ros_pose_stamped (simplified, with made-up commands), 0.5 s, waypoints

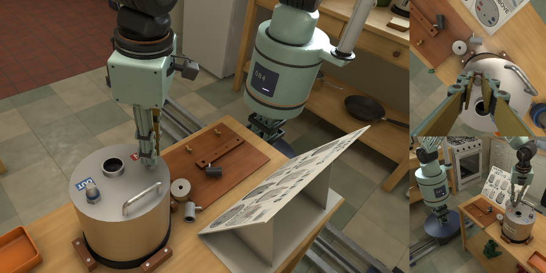R 852 212 255, 0 0 -100, 76 65 0, 18. Camera 1094 581 720, -54 -49 -69, -73 68 9
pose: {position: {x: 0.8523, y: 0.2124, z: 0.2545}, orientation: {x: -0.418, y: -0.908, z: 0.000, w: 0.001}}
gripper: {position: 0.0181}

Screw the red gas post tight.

pose: {position: {x: 0.8524, y: 0.2123, z: 0.2547}, orientation: {x: -0.739, y: -0.673, z: 0.000, w: 0.001}}
gripper: {position: 0.0001}
